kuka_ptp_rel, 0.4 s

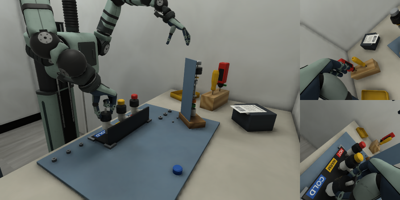R joints 152 26 -35 111 -41 -36 -84, 406 -337 104, 0 0 -100, 43 90 0, 20, tips 13 17 105, 13 61 105, 6 37 55, -9 35 48. L joints 158 4 27 87 30 -34 -6, 571 114 319, 0 0 -100, -100 0 0, 81, tips 13 10 103, 18 -89 104, 3 -89 105, -11 -90 102. Torso joints 651. Base. Camera 691 -817 352, -25 91 -34, 96 27 2

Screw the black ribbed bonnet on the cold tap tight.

R: PTP_REL {A1 0.85, A2 -0.09, A3 -0.72, A4 1.45, A5 0.39, A6 2.11, A7 0.85}
R: GRIP(4.5)
R: SET_thumb({thumb_x 0.7, thumb_y 2.0, thumb_z -1.0})
R: SET_index({index_x 0.0, index_y -2.5, index_z -1.1})
L: PTP_REL {A1 0.06, A2 0.00, A3 0.03, A4 0.06, A5 0.02, A6 0.01, A7 0.03}
